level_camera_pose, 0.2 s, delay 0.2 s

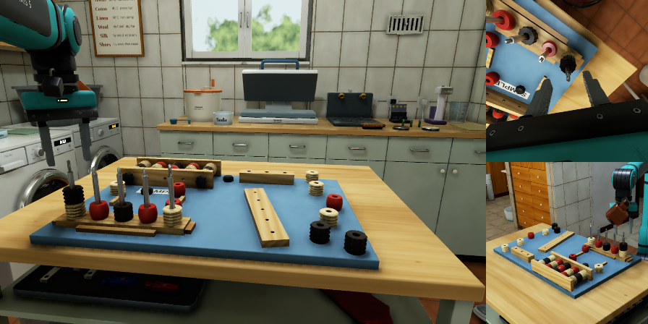R -330 146 566, 0 100 1, -78 1 -62, 50. Camera 1180, 0 26 96, 100 0 0
R417537391500600501422501438050

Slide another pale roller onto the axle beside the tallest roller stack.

R420541414500600501422501438050
